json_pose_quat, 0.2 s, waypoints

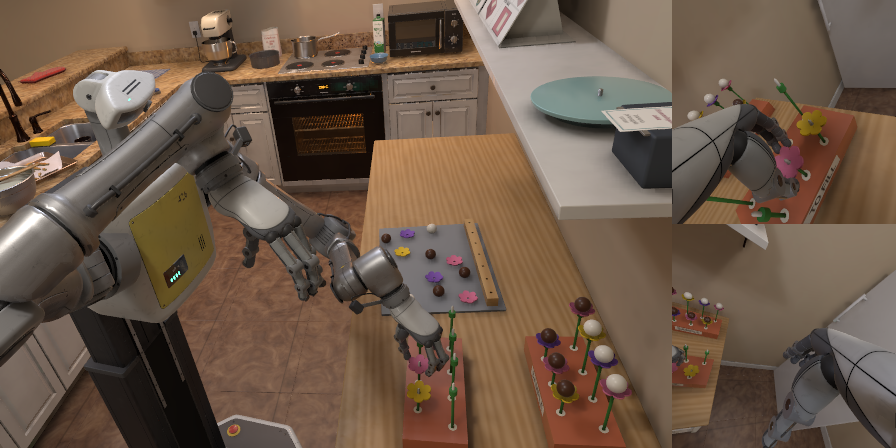R 464 -200 1348, 0 0 -100, 95 -32 0, 104, tips 9 -10 133, 25 112 135, 7 113 135, -11 113 131. L 612 48 922, 0 0 -100, -93 37 0, 45, tips 13 -19 134, 26 -81 136, 7 -81 135, -11 -45 64. Base. Camera 754 -713 1776, -31 79 -53, 95 30 -11
{"right": {"position": [0.464, -0.200, 1.348], "rotation": [0.001, 0.813, 0.582, 0.001], "gripper": 0.104, "thumb": [0.009, -0.010, 0.133], "index": [0.025, 0.112, 0.135], "middle": [0.007, 0.113, 0.135], "ring": [-0.011, 0.113, 0.131]}, "left": {"position": [0.612, 0.048, 0.922], "rotation": [0.001, -0.559, 0.829, 0.001], "gripper": 0.045, "thumb": [0.013, -0.019, 0.134], "index": [0.026, -0.081, 0.136], "middle": [0.007, -0.081, 0.135], "ring": [-0.011, -0.045, 0.064]}, "base": [0.000, 0.000, 0.000]}

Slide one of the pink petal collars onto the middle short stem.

{"left": {"position": [0.612, 0.048, 0.921], "gripper": 0.030, "thumb": [0.014, -0.023, 0.134], "index": [0.026, -0.079, 0.136], "middle": [0.007, -0.079, 0.135], "ring": [-0.011, -0.045, 0.063]}}
